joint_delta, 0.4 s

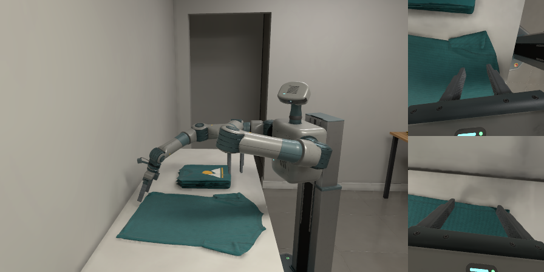R joints 89 22 -102 60 -105 68 -115, 854 -227 50, 35 -14 -93, -36 -93 0, 109. L joints 104 4 -88 124 103 -82 25, 352 -84 200, -2 -4 -100, -100 7 1, 55. Torso joints 660. Base. Camera 859 1348 819, -22 -94 -27, -97 23 -1

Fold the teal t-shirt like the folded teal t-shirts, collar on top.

R547577511618530556516458 L451436456493424522443496 B500500500
